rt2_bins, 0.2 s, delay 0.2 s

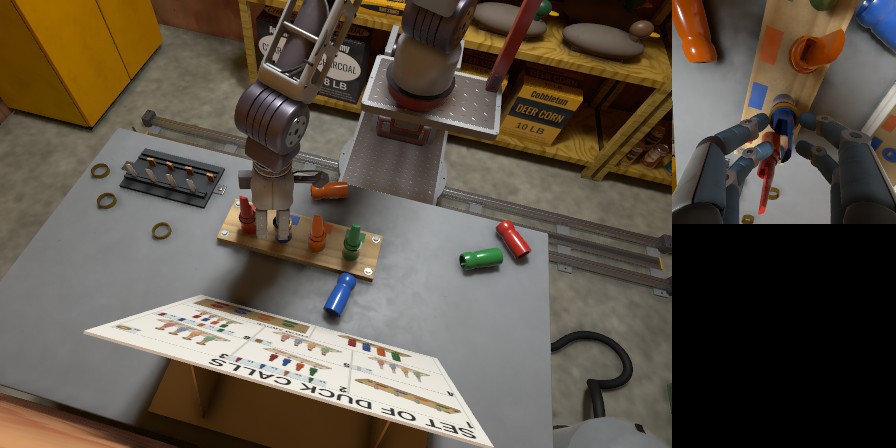R 815 -206 937, 3 -6 -100, 94 35 1, 32, tips 18 -23 147, 18 24 147, -18 21 146, -18 -21 146. Camera 1188 -26 1583, -52 -8 -85, -26 96 6

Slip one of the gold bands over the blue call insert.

0 128 128 128 128 128 128 181 128 126 128 128 131 127 128 130 128 128 127 128
